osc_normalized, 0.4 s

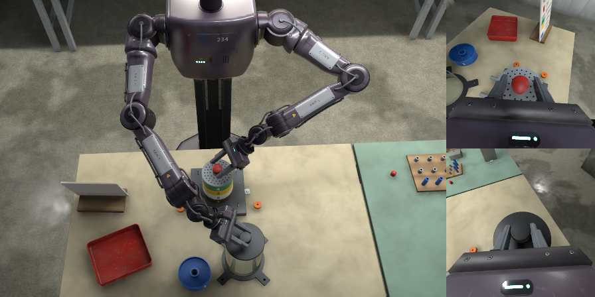R 680 85 214, 23 73 -64, 95 -30 0, 39. L 404 2 196, 24 -73 -64, -95 -31 0, 54. Base. Camera 1251 -10 1643, -54 2 -84, 4 100 0

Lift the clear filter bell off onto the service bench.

[0.000, 0.000, 0.000, 0.003, 0.002, -0.002, -0.14, -0.001, 0.002, 0.001, 0.008, -0.003, -0.001, 0.90, 0.000, 0.000, 0.000]
